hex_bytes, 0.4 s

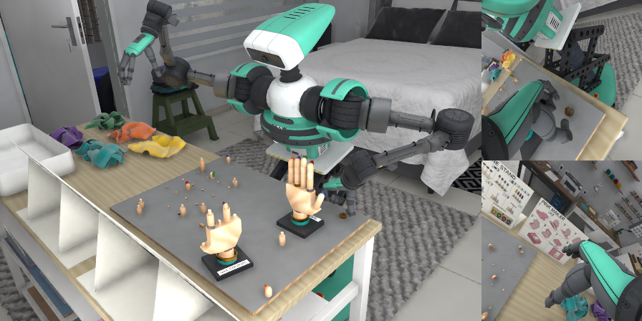R -335 319 1309, -1 100 1, -72 0 -69, 96, tips 15 -12 123, 21 106 124, 4 106 125, -13 107 122, -28 104 102. L 261 674 1022, 0 100 0, 33 0 -94, 27, tips 16 -17 107, 16 -76 107, 6 -44 74, -10 -40 66, -22 -39 60. Base. Camera 1512, -3 44 90, 100 6 0

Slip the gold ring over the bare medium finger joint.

8008008008008008000008008008008008008008008008008008008008008008007FF801869800800800CA080A7C380680D83F7F8800800800800800800800800800800800800
